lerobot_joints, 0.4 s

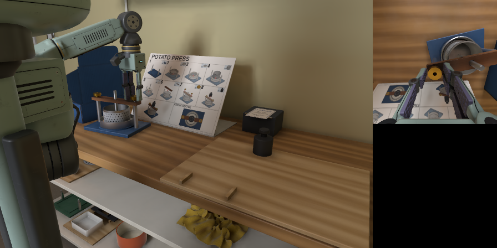R joints -64 106 70 90 73 109 160, 709 142 140, 0 0 -100, 21 98 0, 37. Torso joints 576. Base. Camera -60 -438 356, 85 41 -33, 43 -90 0
{"j1.pos": -64.0, "j2.pos": 106.4, "j3.pos": 69.8, "j4.pos": 90.3, "j5.pos": 72.5, "j6.pos": 109.1, "j7.pos": 159.9, "grip.pos": 31, "t1.pos": 576.1, "forward.pos": 0.0, "left.pos": 0.0, "turn_left.pos": 0.0}

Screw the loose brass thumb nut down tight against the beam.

{"j1.pos": -63.9, "j2.pos": 106.3, "j3.pos": 69.8, "j4.pos": 90.2, "j5.pos": 72.6, "j6.pos": 109.1, "j7.pos": 160.0, "grip.pos": 32, "t1.pos": 576.1, "forward.pos": -0.1, "left.pos": -0.1, "turn_left.pos": 0.0}
